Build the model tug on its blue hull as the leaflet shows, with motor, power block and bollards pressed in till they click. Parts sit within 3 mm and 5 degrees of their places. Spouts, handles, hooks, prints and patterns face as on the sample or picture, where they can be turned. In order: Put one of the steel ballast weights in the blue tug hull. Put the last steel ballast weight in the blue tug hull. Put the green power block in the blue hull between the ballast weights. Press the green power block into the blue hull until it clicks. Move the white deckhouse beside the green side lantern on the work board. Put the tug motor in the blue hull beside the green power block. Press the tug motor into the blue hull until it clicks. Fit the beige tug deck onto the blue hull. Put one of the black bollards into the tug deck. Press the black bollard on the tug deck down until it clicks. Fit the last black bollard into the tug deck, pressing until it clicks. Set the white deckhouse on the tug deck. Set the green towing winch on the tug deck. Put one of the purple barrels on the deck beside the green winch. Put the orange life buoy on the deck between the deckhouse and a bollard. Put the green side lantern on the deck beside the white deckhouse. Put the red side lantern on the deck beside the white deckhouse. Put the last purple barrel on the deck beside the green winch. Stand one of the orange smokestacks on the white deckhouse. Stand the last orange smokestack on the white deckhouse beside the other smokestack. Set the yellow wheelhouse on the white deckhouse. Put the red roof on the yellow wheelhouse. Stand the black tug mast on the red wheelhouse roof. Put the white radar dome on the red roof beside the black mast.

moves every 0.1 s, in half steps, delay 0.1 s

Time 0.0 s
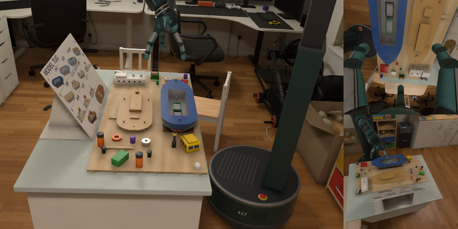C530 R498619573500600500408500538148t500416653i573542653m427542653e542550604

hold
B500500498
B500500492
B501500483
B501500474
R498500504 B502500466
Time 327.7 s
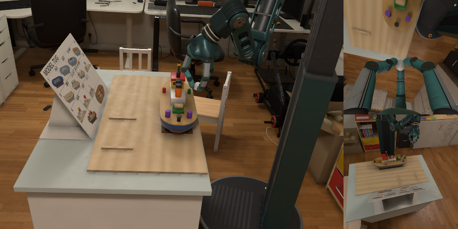C530 R526613492494600494595504471017t500483653i514508653m485509652e576598529

R484502613500528504500
R482502613500530502500
R476502608500532502500i492497496
R470502606502532500500
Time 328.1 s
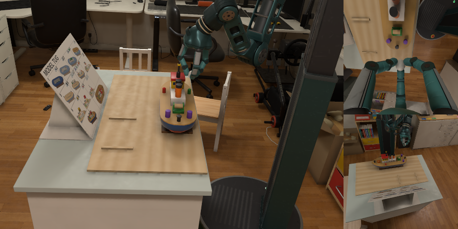C530 R522613515491599494587505452017t500483653i514508653m485509652e578602541

R466502605502534498500
R466502607502536496500
R470502608504536496500
R476502610505536494500
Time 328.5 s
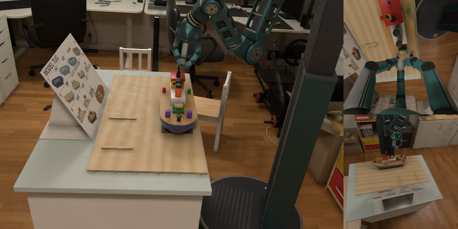C530 R515614537492600497573504432017t500483653i514508652m485509652e577603547

R486504613503536492500
R492510612503534490500
R499528598503530492500
R503548579501526494500i492497497m506497498
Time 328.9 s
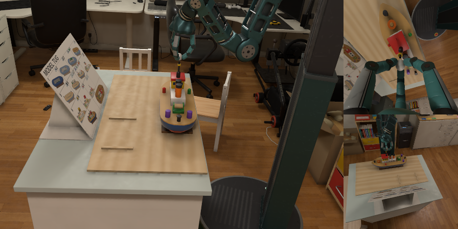C530 R513615560497600500554501416017t500483653i514508652m485509652e573602553

R506560549500516496500i492497497
R504560524502508498500i492497497
R501546508t500505497i492497496
R500530502i492497496
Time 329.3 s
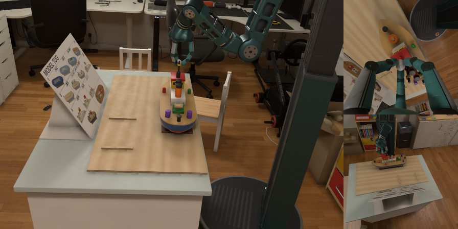C530 R514627569500600500545500411017t500483653i514508653m485509652e578603556

Ri492497496m506497497
R500504500t500504499i493498497m505497498
R500500500t500503499i494498497m504498498
Ri494498498
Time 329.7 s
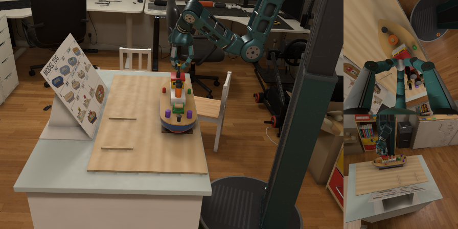C530 R513630570500600500545500411017t500483652i514508652m485509652e580604556

Ri494498498
Ri494498498
Ri494498497
Ri494498497
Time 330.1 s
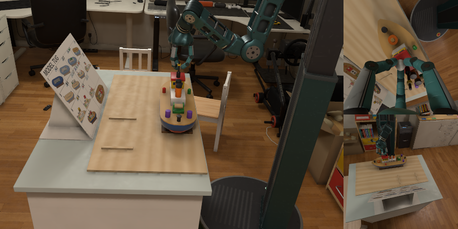C530 R514630569500600500545501411018t500483652i514508653m485509652e580604556

Ri494498497
R500504500i494498497
R498508500i494498497
R498512500i494498498
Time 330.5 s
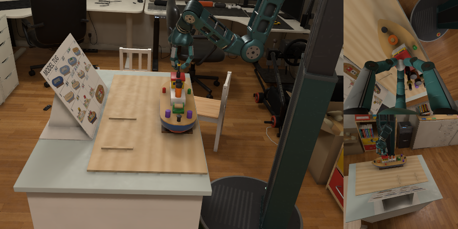C530 R514630569500600500546500411018t500483652i514508652m485509652e580604556

R498512500i494498498
R500512500i494498498
R502512500i494498497
R502512500i494498497m505498498
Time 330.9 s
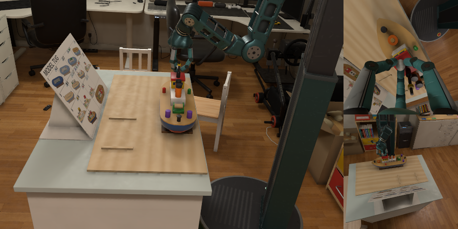C530 R513633569500600500545500411018t500483652i514508653m485509652e581604556

R500512500i494498497
R500514500i494498497
R500512500i493498497m505497498
Rt500504498i493498497
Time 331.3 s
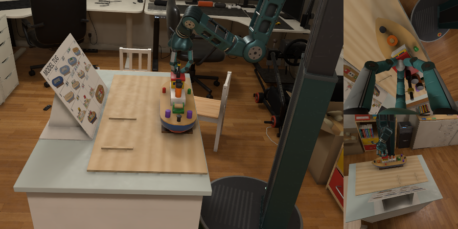C530 R513635569499600500545501411017t500483652i514508652m485509652e582604556

R500504502t500505498i492498497m506497497
Ri492498497
Ri492498497m506497498
Rt500502499i496499499m503499499
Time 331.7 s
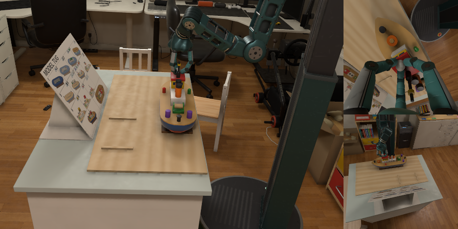C530 R513635569499600500546501411017t500483652i514508652m485509652e582604556

R500498502t500499500i499500500m500500501
Ri501500500m499500500
R500498500t500498500i501501500m499501500
Ri502501499m498501499
Rt500497500i502501500m498501500
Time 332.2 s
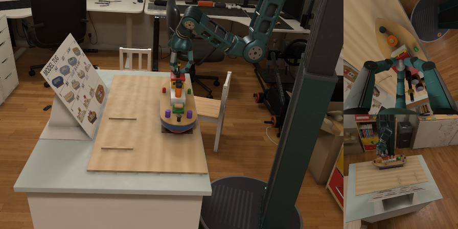C530 R513635569500600500546500411021t500481652i515509652m483510653e582604556

Rt500497500i503502500m497502500
Ri504502500
R498496500t500498500i503502500
R498490500
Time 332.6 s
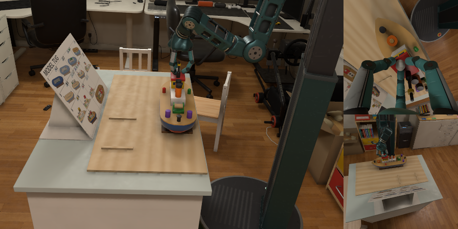C530 R513635569500600500545501411028t500478652i519511652m480511652e582604556

R498484500
R500480500
R500482500
hold
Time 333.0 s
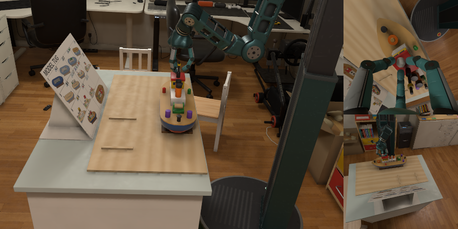C530 R513632569499600500545501411030t500477652i520511652m480511652e581604556

hold
hold
R500498500t500505500i496498500m505497500
R500496500t500511500i491495500m510494500
Rt500504499i495497498m506497498
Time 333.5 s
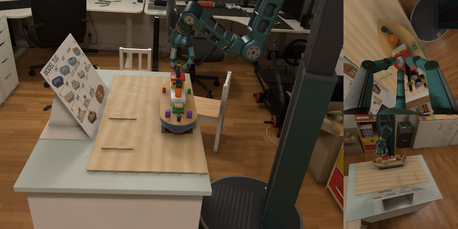C530 R513631569500600500546500411025t500479652i518511652m482510653e580604556

Rt500515493i480489489m520489488
R500502500t500503500i498499500m503498500
R500504500t500500502i501501503
R500508500t500497503m495503504
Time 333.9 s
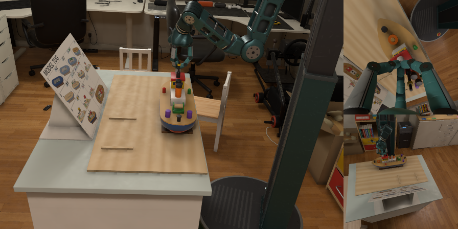C530 R513631569499600500546501411003t500489650i508505649m493504649e580604556

R500512500t500505498i494496497m505497497
Rt500505498i494497497m505497497
hold
R500500502
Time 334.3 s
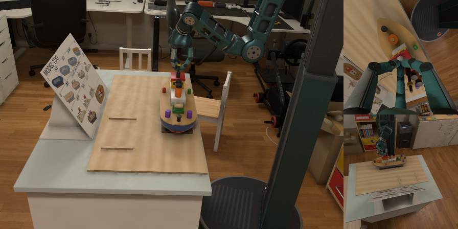C530 R513631569499600500546501411005t500490651i510506651m491505651e580604556

R500494500
R500494500
Rm505497498
Ri496498498
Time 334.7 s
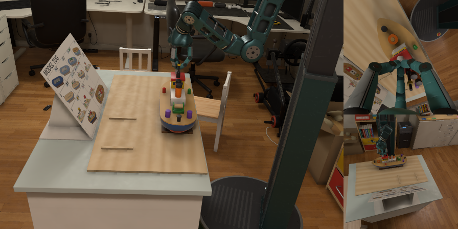C530 R513631569500600500546500411001t500491650i508504650m493504650e580604556

Rt500502499i495497498m505497498
Rt500498501i501501501m499500501
Rt500497502i503502502m497502502
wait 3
R502500502
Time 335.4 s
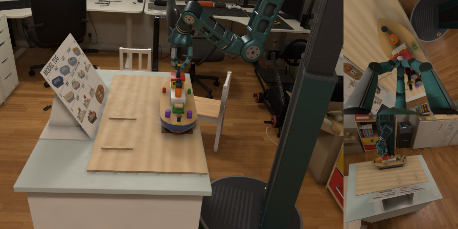C530 R513631569500600500545501411006t500488652i510506652m491505652e580604556

hold
hold
R500492502t500499500i501501500m498501500
R497484506498502500500t500493500i506504500m493504500
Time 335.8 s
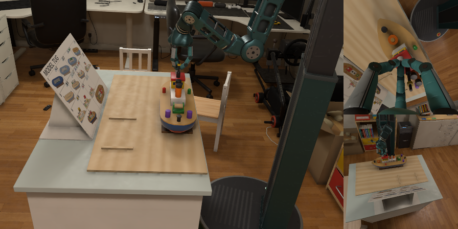C530 R513630569500600500546500411006t500488652i510506652m490506652e580604556

R494478524500508500500t500488500i511506500m489506500
R492476545500514498500t500484500i514508500m486508500
R490470567500522498500t500483500i516509500m484509500
R493466582500526500500t500482500i516509500m484509500
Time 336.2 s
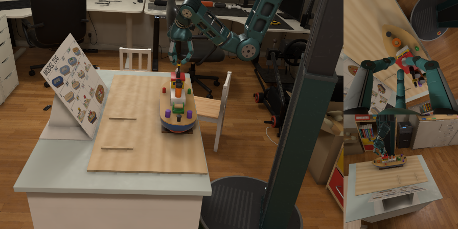C530 R512626576500600500539500408034t500474652i521512652m479512652e576603557

R496464586500526500500t500482500i517510500m483510500
R501464580500524500500t500482500i517510500m484510500
R504470567502520500500t500482500i517510500m484510500
R505476553502516500500t500486500i513508500m486508500
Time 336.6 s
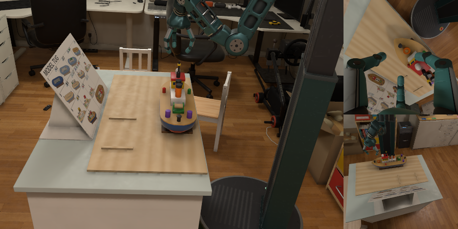C530 R511619592500600499522499402080t500451653i541524652m459524652e568600563

R505484535500510498500
R502490522500506498500i504502500
hold
R502498502502502500500
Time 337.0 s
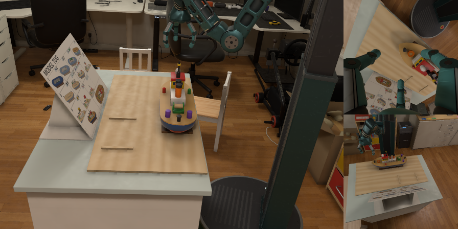C530 R512616599501600500515499401103t500440653i552530652m448530652e564599567

hold
hold
hold
hold
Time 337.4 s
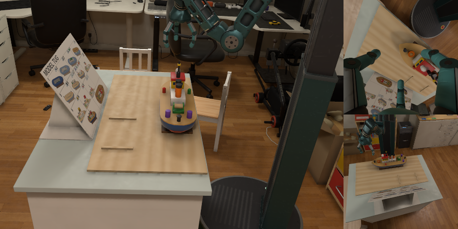C530 R512615599500600500515500401103t500440653i552530652m448530652e564599567

hold
hold
hold
hold
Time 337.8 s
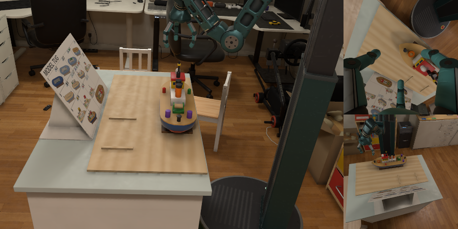C530 R512615599500600500515500401103t500440653i552530652m448530652e564599567

hold
hold
hold
hold
